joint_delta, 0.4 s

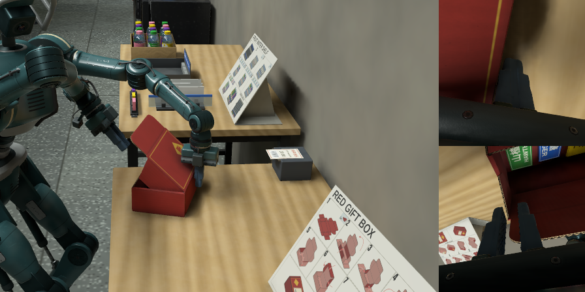R joints 123 22 -116 136 64 -77 120, 395 -68 983, 66 -1 -75, 1 100 0, 16. L joints 88 2 -113 42 108 -73 -52, 598 56 822, -1 -1 -100, 100 0 -1, 0. Torso joints 354. Base. Camera 899 -1560 1682, -13 90 -41, 99 17 4

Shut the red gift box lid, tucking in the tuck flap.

R534397610371667479430484 L501504497511495510508500
